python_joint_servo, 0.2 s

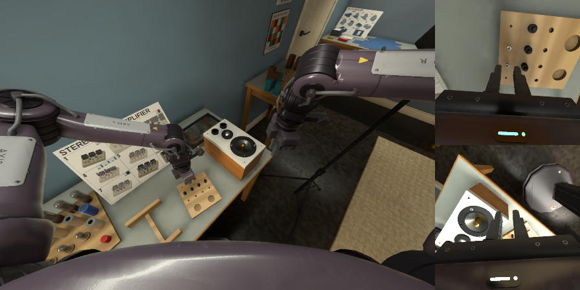R joints 128 45 -122 116 -75 22 67, 432 -198 1092, -1 0 -100, -100 0 1, 18. L joints 96 31 -125 107 -58 -4 106, 415 137 882, 0 0 -100, -84 -55 0, 21. Torso joints 801. Base. Head 0 52. Camera 132 0 1505, 61 0 -79, 0 -100 0
right.servo_j([2.236, 0.779, -2.126, 2.033, -1.312, 0.388, 1.169])
right.gripper.move(0.018)
left.servo_j([1.675, 0.547, -2.175, 1.865, -1.019, -0.070, 1.850])
left.gripper.move(0.021)
torso.move(0.801)
base.move(0.000, 0.000, 0.000)
head.move(0.000, 0.906)

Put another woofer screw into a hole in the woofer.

left.servo_j([1.638, 0.537, -2.186, 1.836, -0.995, -0.092, 1.833])
head.move(-0.003, 0.905)
